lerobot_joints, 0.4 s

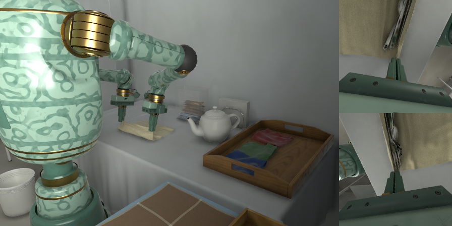R joints 80 14 -107 80 115 -83 0, 415 -40 58, -24 4 -97, 97 0 -24, 2. L joints 57 36 -75 90 104 -106 -6, 418 191 50, -23 -4 -97, -97 0 23, 2. Torso joints 348. Base. Camera -332 -884 495, 68 66 -31, 69 -72 -5
{"right_j1.pos": 79.7, "right_j2.pos": 13.6, "right_j3.pos": -107.3, "right_j4.pos": 79.6, "right_j5.pos": 115.5, "right_j6.pos": -82.7, "right_j7.pos": -0.4, "right_grip.pos": 2, "left_j1.pos": 57.0, "left_j2.pos": 36.4, "left_j3.pos": -74.6, "left_j4.pos": 89.8, "left_j5.pos": 104.4, "left_j6.pos": -106.2, "left_j7.pos": -5.5, "left_grip.pos": 2, "t1.pos": 347.8, "forward.pos": 0.0, "left.pos": 0.0, "turn_left.pos": 0.0}

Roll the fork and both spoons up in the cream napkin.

{"right_j1.pos": 78.2, "right_j2.pos": 11.4, "right_j3.pos": -105.9, "right_j4.pos": 72.0, "right_j5.pos": 119.5, "right_j6.pos": -85.3, "right_j7.pos": -5.5, "right_grip.pos": 3, "left_j1.pos": 57.8, "left_j2.pos": 33.0, "left_j3.pos": -74.5, "left_j4.pos": 82.1, "left_j5.pos": 107.0, "left_j6.pos": -107.5, "left_j7.pos": -9.1, "left_grip.pos": 3, "t1.pos": 347.8, "forward.pos": 0.0, "left.pos": 0.0, "turn_left.pos": 0.0}
